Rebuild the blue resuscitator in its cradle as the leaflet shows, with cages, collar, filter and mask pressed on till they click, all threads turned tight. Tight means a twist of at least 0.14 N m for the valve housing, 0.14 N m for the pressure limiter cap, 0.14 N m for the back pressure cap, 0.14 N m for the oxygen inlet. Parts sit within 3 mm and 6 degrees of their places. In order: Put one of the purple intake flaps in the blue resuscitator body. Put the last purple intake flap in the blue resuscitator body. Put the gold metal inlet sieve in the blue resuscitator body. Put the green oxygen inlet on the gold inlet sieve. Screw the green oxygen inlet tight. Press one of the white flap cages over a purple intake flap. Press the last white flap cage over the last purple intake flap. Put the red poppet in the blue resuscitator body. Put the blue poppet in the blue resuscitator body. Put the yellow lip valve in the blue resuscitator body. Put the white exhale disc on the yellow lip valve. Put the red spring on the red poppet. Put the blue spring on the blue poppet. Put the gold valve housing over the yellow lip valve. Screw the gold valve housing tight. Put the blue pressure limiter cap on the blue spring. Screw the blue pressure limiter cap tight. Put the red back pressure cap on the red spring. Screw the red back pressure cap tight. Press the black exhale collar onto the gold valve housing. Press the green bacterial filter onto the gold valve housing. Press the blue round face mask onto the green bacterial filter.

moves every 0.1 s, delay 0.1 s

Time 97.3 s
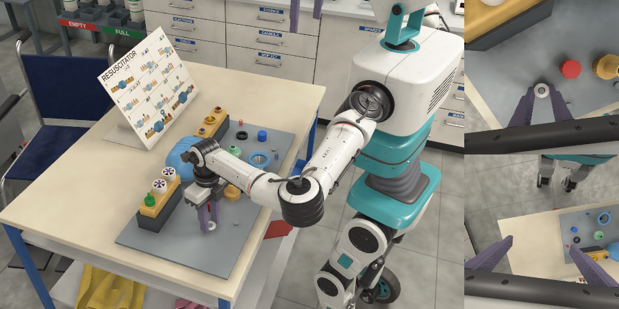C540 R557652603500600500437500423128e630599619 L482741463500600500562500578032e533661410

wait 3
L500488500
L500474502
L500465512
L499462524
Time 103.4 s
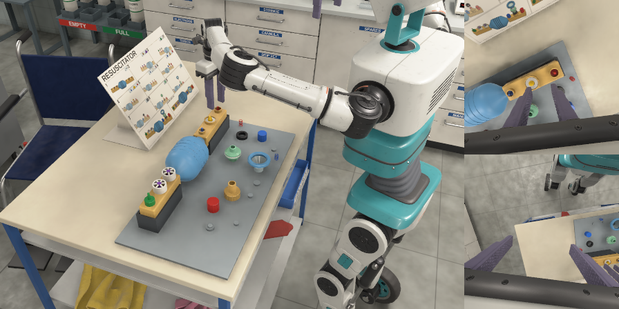C540 R577647619500600500437500423128e648603626 L485707571500600500562500578042e502635496

L541523536
L533538530e509514528
L522547520e506518521
L513547512
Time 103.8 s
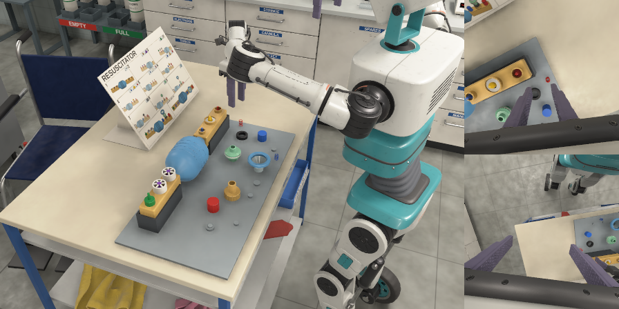C540 R577648619500600500436500423128e648603626 L502718585500600499562501578042e507638510

L506539505
L502527502
L500514500
hold
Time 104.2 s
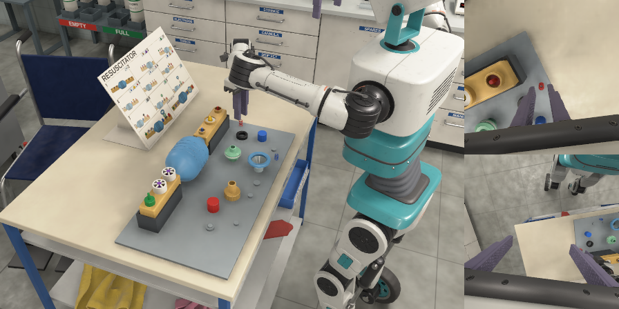C540 R577647619500600500437500423128e648603626 L504733587500600500562500578027e508646515

hold
hold
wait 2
L500508500
L500515500
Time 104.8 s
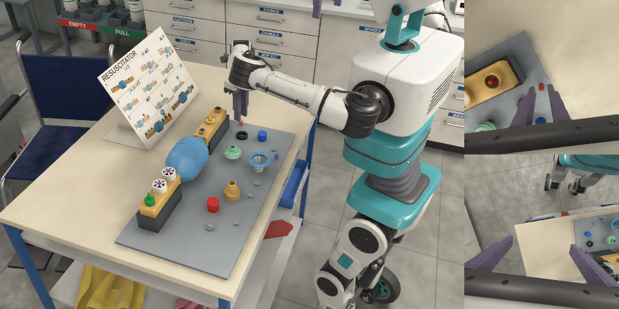C540 R577647619500600500437500423128e649603626 L504734587500600500562500578027e508647514

L500515500
L500510501
L500505500
hold
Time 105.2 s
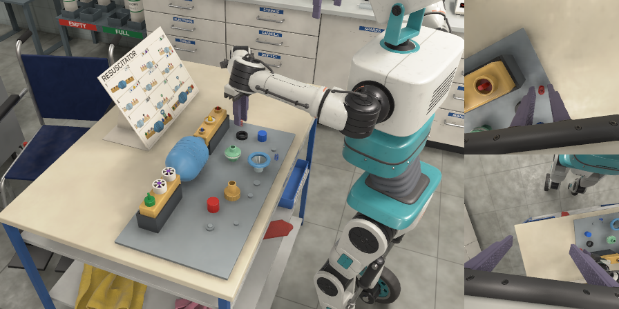C540 R577647619500600500437500423128e649603626 L504739587500600500562500578027e508650515

hold
L500500500500500500483
hold
hold
hold
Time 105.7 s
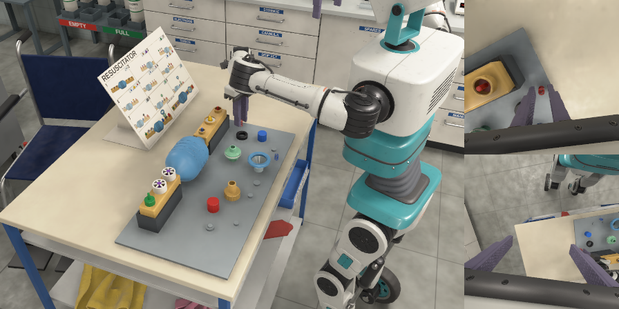C540 R577647619500600500437500423128e649603626 L504740587500600500562500578027e508650515

hold
hold
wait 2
L500488500
L499474500
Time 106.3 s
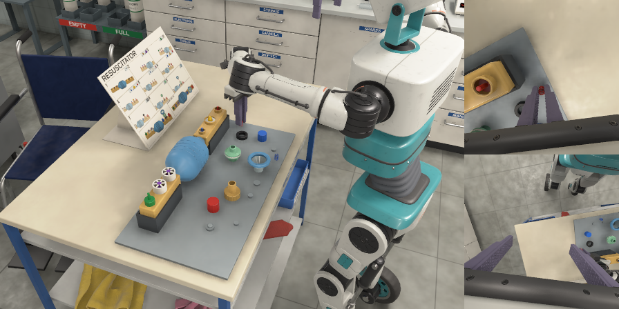C540 R577647619500600500437500423128e649603626 L504740587500600500562500578013e508650515

L497464500
L494461498
L484459494
L474461491
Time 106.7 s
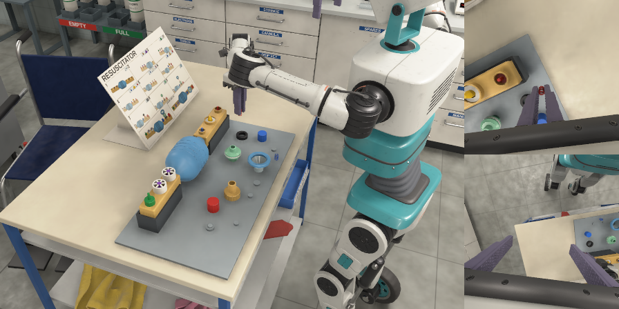C540 R577647619500600500437500423128e649603626 L503726587500600500563500578013e507643513

L468470489
L466480489
L471490490
L479496493
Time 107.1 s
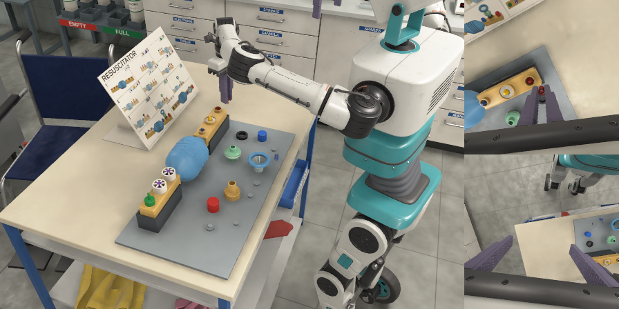C540 R577647619500600500437500423128e649603626 L490712583500600500563500578013e506638509

L489499496
hold
hold
hold
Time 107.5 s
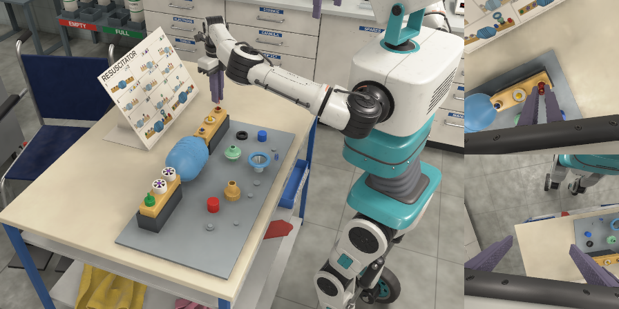C540 R577647619500600500437500423128e649603626 L484711581500600500562500578013e506639509

L500505500
L501510499
L501512499
L500511500
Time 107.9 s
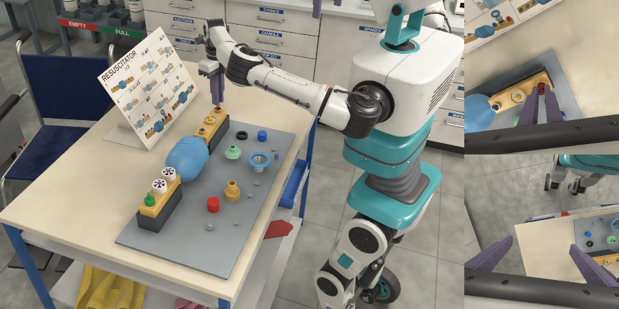C540 R577647619500600500437500423128e649603626 L484714580500600500563500578013e506640509

L499510500
L500510500
L500506500
hold
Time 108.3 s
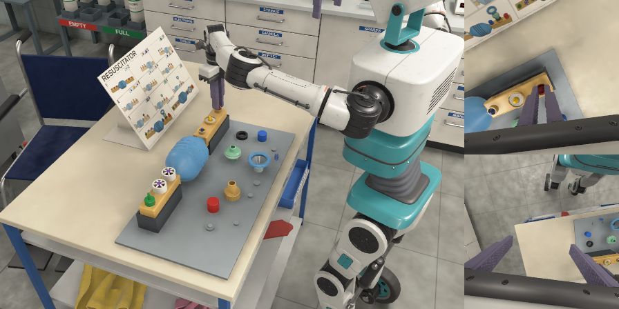C540 R577647619500600500437500423128e649603626 L484718580500600500563500578013e505642509

hold
L500500500
L500500500500500500509
hold
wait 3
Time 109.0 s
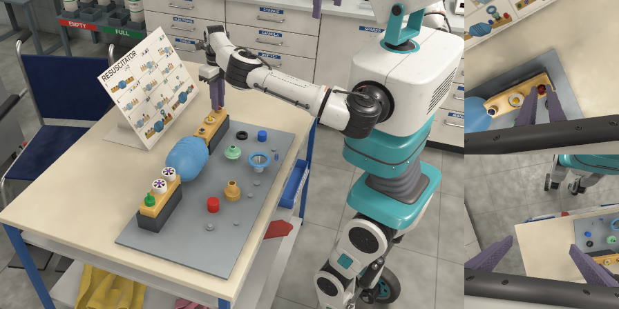C540 R577647619500600500437500423128e649603626 L484718580500600500562500578022e505642509

hold
L500487500
L503477498500502500500
L516481487500515500500
L530494475500530500505
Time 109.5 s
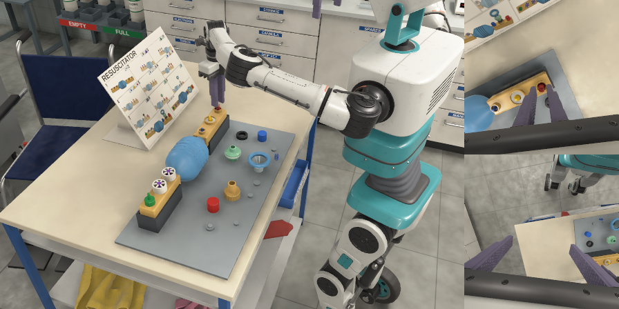C540 R577647619500600500437500423128e648603626 L485713580500600500563500577022e505640508

L540506466500542500500e489491460
L546515463500551499500
L549521461499556499500
L549523461499557499500
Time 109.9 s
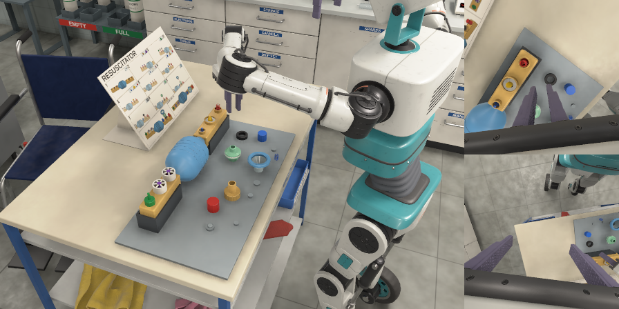C540 R577647619500600500437500423128e648603626 L501714567499600501596501529028e500636492

L548525462499556499500
L546526463499556499500e497508480
L543525466499556499500
L537523470500554499500
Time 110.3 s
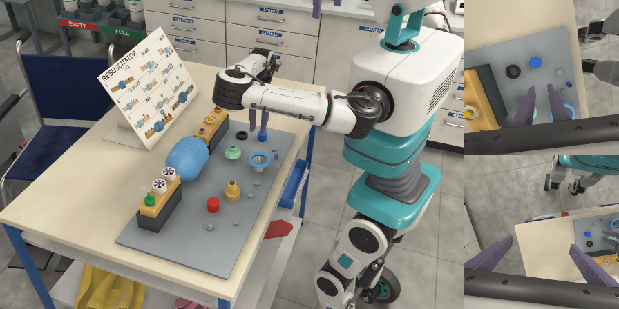C540 R577647619500600500437500423128e649603626 L521725550499600500584501446027e498640480

L528520477499545499500
L518516485499534499500
L509509493499518499500
L503503498500506500500
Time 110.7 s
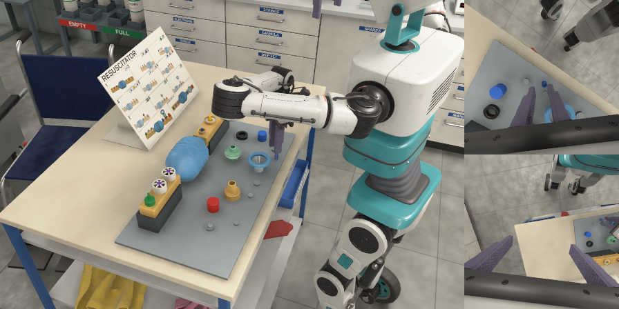C540 R577647619500600500437500423128e649603626 L533734539500600500531500405027e497645477

L500500500500501500500
L500500500
L500501500
L500507500
